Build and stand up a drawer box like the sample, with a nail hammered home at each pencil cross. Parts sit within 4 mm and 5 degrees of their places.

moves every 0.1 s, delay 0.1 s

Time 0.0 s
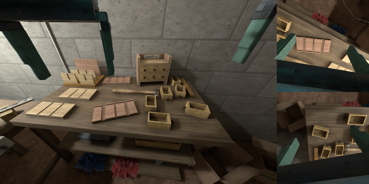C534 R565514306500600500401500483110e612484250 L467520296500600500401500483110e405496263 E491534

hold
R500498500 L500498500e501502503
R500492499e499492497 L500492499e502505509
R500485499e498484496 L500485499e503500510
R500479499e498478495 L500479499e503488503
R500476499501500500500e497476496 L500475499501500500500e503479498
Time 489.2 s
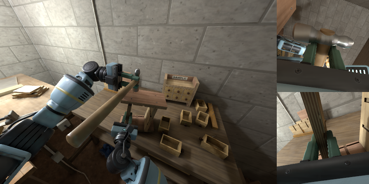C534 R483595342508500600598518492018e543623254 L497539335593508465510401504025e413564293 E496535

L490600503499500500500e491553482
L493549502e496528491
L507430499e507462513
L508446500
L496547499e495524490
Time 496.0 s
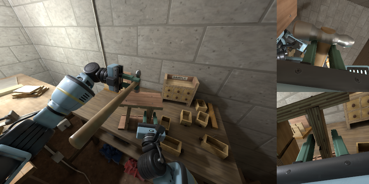C534 R512589340508500600599510492036e566626252 L497548335593509465511401504025e411570291 E496535

R501500508
hold
hold
hold
hold
R500500500499500500464
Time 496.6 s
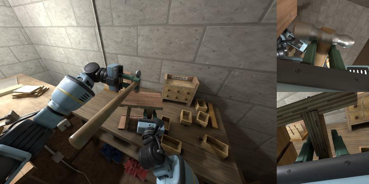C534 R512589343507500600599510493036e566626253 L497548335593509465511401504025e411570291 E496535

hold
hold
hold
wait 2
R501499499500500501500
R502497499
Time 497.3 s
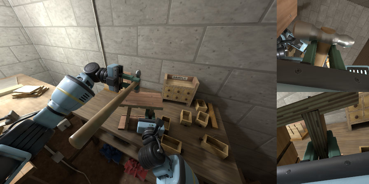C534 R512589343507501600599511493018e566626253 L497548335593509465511401504025e411570291 E496535

R502496500500500502500
R503495501
R503495502501500502500
R503496503
R502497504501500502500
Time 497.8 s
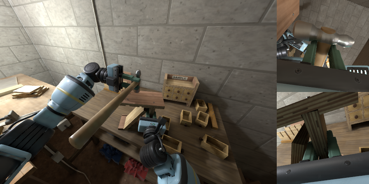C534 R513587344507501600599513493018e566625254 L497548335593509465511401504025e411570291 E496535

R502498504501500502500
R502499503501500502500
R502500502501500502500
R502501501501500502500
R502501500
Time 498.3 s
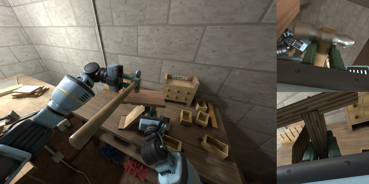C534 R514588346507501600598517493018e567625254 L497548335593509465511401504025e411570291 E496535

R501500499500500501500
hold
hold
hold
R499499500500500499500 L495498502500496500500
R497499500500500498500 L489497504500492499500
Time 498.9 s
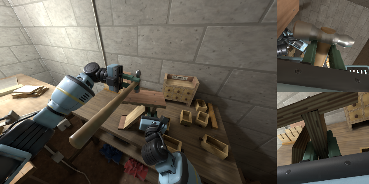C534 R515588346507501600598517493018e567625254 L497548335594509466511401504025e410571290 E496535

R496499500500500497500 L483497506500488499500
R496500499500500497500 L479497508500485499500
R497500500500500498500 L476496509501484499500
R497500500 L475496510501483499500e469505482
R498500500501500499500 L475495510501482498500e468503481
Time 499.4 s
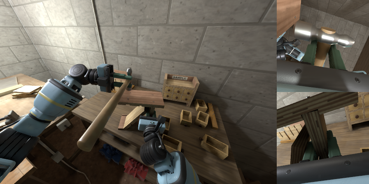C534 R513588346507502600599513493018e566625255 L486547339599508491509401505025e396574282 E496535

R498501499 L474496510501481498500
R499500499 L474495510501482499500
L474495510501482499500
L474496510501482499500
L473496510501482498500e475494479
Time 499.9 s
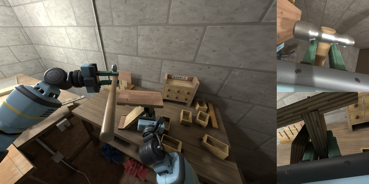C534 R512588346507501600599511493018e566625254 L472545345596506526505400505025e380574271 E496535

L473496510501482498500e476490479
L473496510501482499500
L472495510501482499500
L472495509501482499500
L473496509501483499500
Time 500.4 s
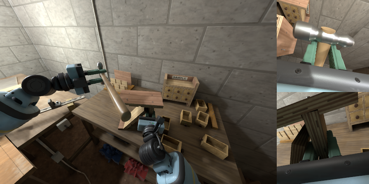C534 R512589346507501600599512493018e566625254 L457543351582504558501400504025e368567260 E496535

L475495508501484499500
L477496507501485499500
L479497506501486499500
L479499507500485499500
L480501509498483500500
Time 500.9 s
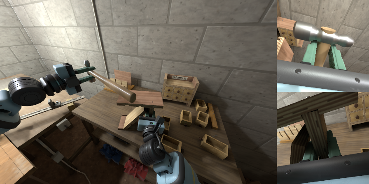C534 R512589346507501600599512493018e566625254 L444542355561502579500400502025e364566255 E496535

L483504510497483501500
L487508510495483502500
L490510509494483503500e515517513
L491511509494482504500e516514516
L491511509494483504500
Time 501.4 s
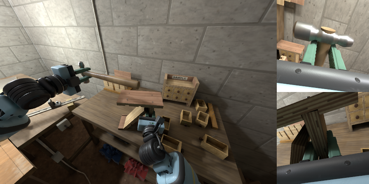C534 R512589346507501600599511493018e566625254 L436546360533511594502401511025e371575260 E496535

L492511509494483504500
L493509507494485503500
L496504503
L498500500499498500500
hold
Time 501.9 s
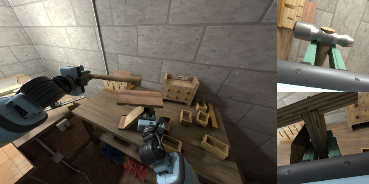C534 R512589346507501600599512493018e566625254 L433550363509520597504402520025e376575266 E496535

hold
L497504503498493502500
L493509506495486503500
L492511508494483503500
L491511507494483504500
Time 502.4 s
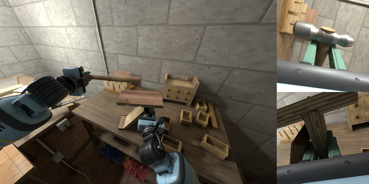C534 R512589346507501600599512493018e566625254 L430553365495525597504403525025e381576271 E496535

L492512506493484504500
L492515505492485503500
L493523505489487503500
L494530504486489503500
L496535503484491502500
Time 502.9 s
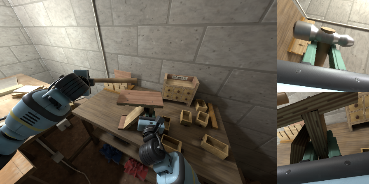C534 R512589346507501600599512493018e566625254 L426563368467539586502409542025e391575279 E496535

L498538503484493501500
L498539503483494500500
L497539502483494500500
L497538501483494501500
L498538501483494501500
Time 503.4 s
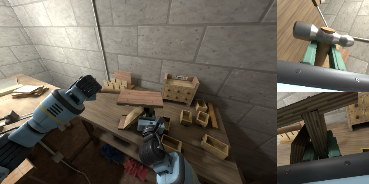C534 R512589346507501600599512493018e566625254 L424584369455562564496427568025e399577283 E496535

L498537501483494499500
L498536501483494497500
L499532501485495493500
L501528500487495489500
L501525499488496487500
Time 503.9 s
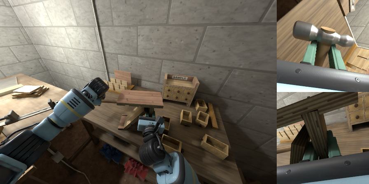C534 R512589346507501600599512493018e566625254 L423604370455581537484452586025e409578287 E496535

L501524498489497486500
L501523498489497486500
L502523499488497486500
L503521499488498487500
L502520499489498488500
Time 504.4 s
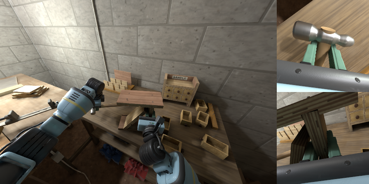C534 R512589346507501600599512493018e566625254 L423618369476596514469479593025e415577289 E496535

L501517498491499489500
L501514499492499491500
L501509500494499493500
L502506499496499496500
L500503499498500498500
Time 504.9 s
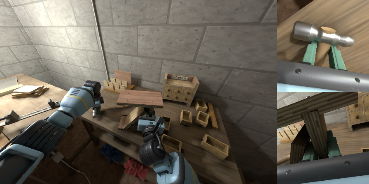C534 R512589346507501600599512493018e566625254 L424627369493600499465499594025e421571293 E496535

hold
hold
hold
L500499500
L500501500
L500503500
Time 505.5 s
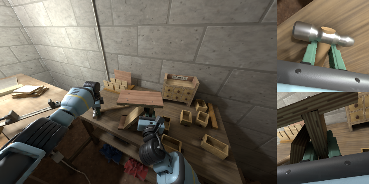C534 R512589346507501600599512493018e566625254 L424628369495600498465500594025e422571293 E496535

L500503500
L500503500
R500499500 L500498500
R500499500500500500500
hold
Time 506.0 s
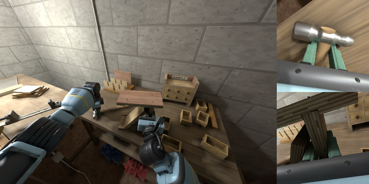C534 R512589346507501600599512493018e566625254 L424628369495600498465500594025e422571293 E496535

hold
hold
hold
L500500499500500500519
hold
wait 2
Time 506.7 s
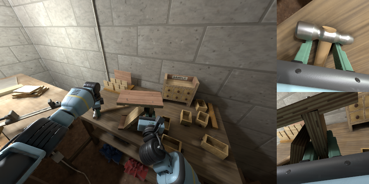C534 R512589346507501600599512493018e566625255 L424628369495600498465500594044e422571293 E496535

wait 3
L500500500
hold
hold
L501490500
L501479500
L502467500
L503463500500499499500
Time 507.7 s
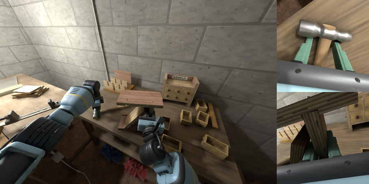C534 R512589346507501600599512493018e566625255 L424623369495600498465500594044e420569293 E496535

L509470499500496494500
L516483498500493488500
L519494497500491485500
L519499497500490484500
L519501497500490484500
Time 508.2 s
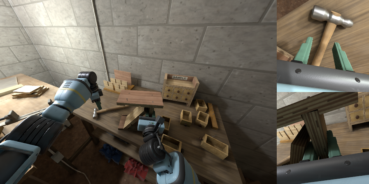C534 R512589346507501600599512493018e566625255 L432612368512599499455506589044e418569293 E496535

L519501498500491484500
L518499497499491483500
L517496495498491483500
L516493493496491484500
L516491492495491485500
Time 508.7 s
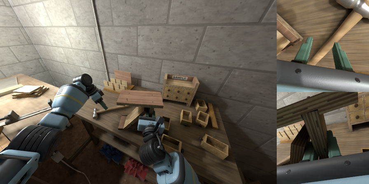C534 R512589346507501600599511493018e566625255 L441611366541591502444523580044e416577290 E496535

L516490493494492485500
L516490492494492484500
L515489492494492484500
L514489491493492484500
L512486490492493485500
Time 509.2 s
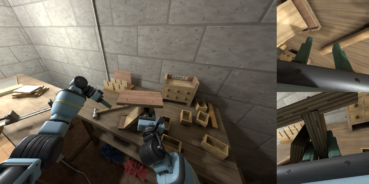C534 R512589346507501600599512493018e566625255 L450605362566576502443548566044e417584287 E496535

L511484489491494485500
L510482488490495485500e495508494
L509483488490495485500e489508493
L507482488490495486500e490509492
L507482488489495485500e492510492
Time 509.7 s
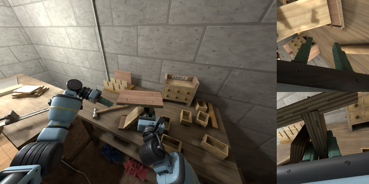C534 R512589346507501600599511493018e566625255 L456597356584555499453573549044e414590283 E496535

L506481488489496485500e494509492
L505481487488497486500e498509493
L503480487487498487500e498508494
L501480487487498487500e495507494
L500479487487499487500e495508493
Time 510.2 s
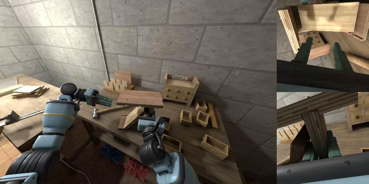C534 R512589346507501600599512493018e566625255 L458586350595531496471592528044e412594279 E496535

L500479487487499487500
L500480487487499488500
L502480488488499488500
L510486490490500490500
L518491493493500494500
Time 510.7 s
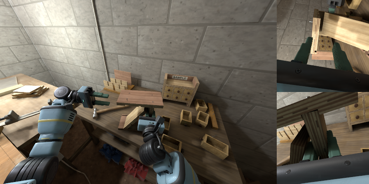C534 R512588346507501600599511493018e566625255 L459575343600508494493600505044e414600275 E496535

L521495496497500497500
L518499497499500499500
L510500499
hold
L500500500
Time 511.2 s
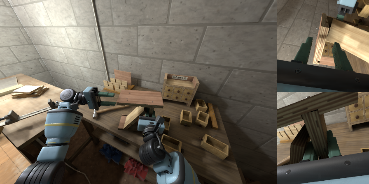C534 R512588346507501600599512493018e566625255 L467573342600503494497600500044e418602275 E496535

hold
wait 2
L508500499
L516500499
L518500499
L515499499
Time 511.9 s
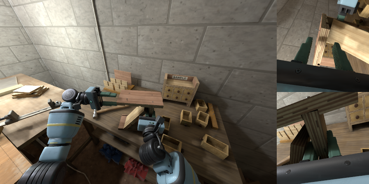C534 R512588346507501600599512493018e566625255 L472574341600504494496600500044e420603275 E496535

L512500499
L509500499
L505500500
hold
hold
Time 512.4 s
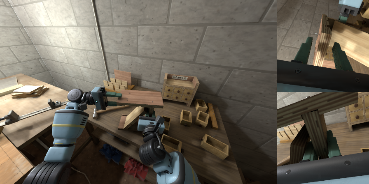C534 R512588346507501600599512493018e566625255 L477574341600504494496600500044e422603275 E496535

hold
L500500499500501500460
L500500499500501500460
L500500500500500500460
L500500500500500500473
L500500500
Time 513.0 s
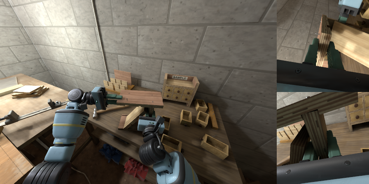C534 R512588346507501600599511493018e566625255 L477574341600503493497600500018e422603275 E496535

hold
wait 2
R500500500500500500510
R500500500500500500508
hold
hold
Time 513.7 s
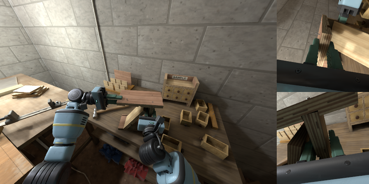C534 R512588346507501600599512493026e566625255 L477574341600504493496600500018e422603275 E496535

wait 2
R500502500
R499506500
R499508500
R499509500
R499509499
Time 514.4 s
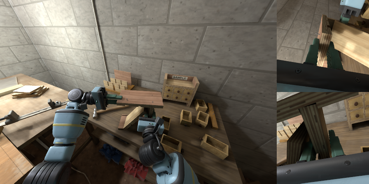C534 R512591346507501600599512493026e566626253 L477574341600504493496600500018e422603275 E496535

R499509497
R499507494
R499505491
R499503488
R499502487
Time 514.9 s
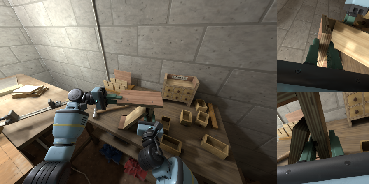C534 R512595343507501600599511493026e567627250 L477574341600504493496600500018e422603275 E496535

R499500487
R499500487
R498501487
R499501488
R499501488
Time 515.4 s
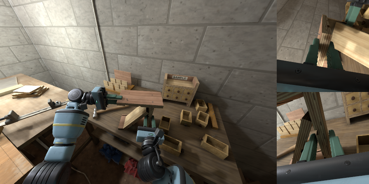C534 R511595335507501600599511493026e567628245 L477574341600504493496600500018e422603275 E496535

R499501487
R498500487
R498501488500500501500
R496502491501500504500
R493502495501500507500
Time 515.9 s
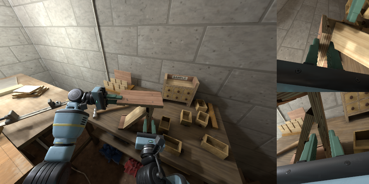C534 R510596329507501600599513493026e567629241 L477574341600504493496600500018e422603275 E496535

R490503498501500509500
R489503499501500510500
R489503500501500511500
R490502500501500511500
R490503500501500511500
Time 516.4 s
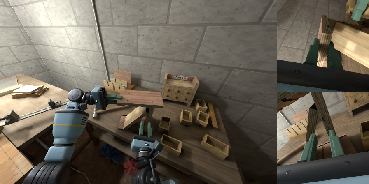C534 R505597328507500600595531493026e561630238 L477574341600504493496600500018e422603275 E496535

R489503500501500511500
R489503500501500511500
R489502500501500511500
R490502500501500510500
R490503499501500510500
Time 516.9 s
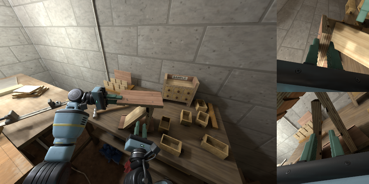C534 R499599328508500600586551494026e555630237 L477574341600504493496600500018e422603275 E496535

R490503499501500510500
R490503500501500510500
R492502503500500509500
R496502508500500506500
R499500508
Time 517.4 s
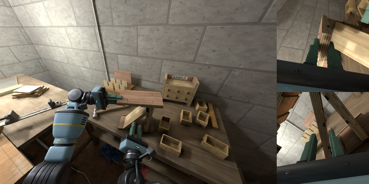C534 R494600328508500600577564494026e551630236 L477574341600504493496600500018e422603275 E496535

R499500504
R500500501
hold
hold
R501500506500500500512e502499507
R501501512501500500500
